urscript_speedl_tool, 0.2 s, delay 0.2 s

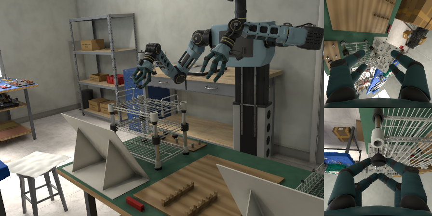R -147 294 1600, -41 77 -49, 77 0 -64, 27, tips 18 -20 131, 19 22 131, -19 6 126, -19 -6 127. L 183 210 1249, -55 79 -27, -40 -53 -75, 54, tips 18 35 131, 19 -35 131, -19 -35 131, -19 35 131. Base. Camera 627, -2 26 96, 100 7 0

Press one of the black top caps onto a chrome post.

speedl(in_tool([0.008, -0.002, 0.012, 0.00, 0.00, 0.00]), a=5) # right
rq_move(229) # right
set_thumb([0.000, -0.020, 0.010]) # right
set_index([0.000, 0.034, 0.020]) # right
set_middle([0.000, 0.024, 0.013]) # right
set_ring([0.000, -0.024, 0.013]) # right
speedl(in_tool([0.000, 0.000, 0.000, 0.00, 0.00, 0.00]), a=5) # left
rq_move(132) # left
set_thumb([0.000, 0.000, 0.000]) # left
set_index([0.000, 0.000, 0.000]) # left
set_middle([0.000, 0.000, 0.000]) # left
set_ring([0.000, 0.000, 0.000]) # left
set_base([0.000, 0.000, 0.00])
